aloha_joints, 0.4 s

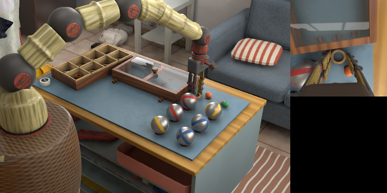R joints 20 57 19 48 0 56 -102, 762 -271 30, -1 0 -100, 99 -14 -1, 46. Torso joints 291. Base. Camera -671 -1022 1045, 68 49 -54, 58 -81 0
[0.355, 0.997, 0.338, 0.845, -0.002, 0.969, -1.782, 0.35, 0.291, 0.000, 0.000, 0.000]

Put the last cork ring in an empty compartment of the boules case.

[0.354, 0.908, 0.323, 0.886, -0.002, 1.034, -1.781, 0.31, 0.291, 0.000, 0.000, 0.000]
